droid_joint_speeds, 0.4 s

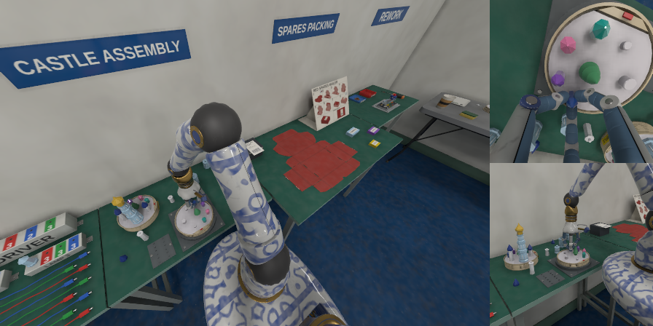R joints 2 28 16 118 -12 35 -58, 453 82 60, 0 1 -100, 17 98 1, 10, tips 0 -12 144, 12 7 145, -12 8 145. Torso joints 515. Base. Camera 5 106 739, 56 -39 -73, -57 -82 0

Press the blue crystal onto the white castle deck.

[-0.02, 0.06, -0.02, -0.01, -0.03, -0.05, 0.02, 0.72, 0.000, 0.000, 0.000, 0.001, -0.002, 0.004, 0.000, 0.000, 0.000, -0.001, 0.000, 0.000, 0.000]
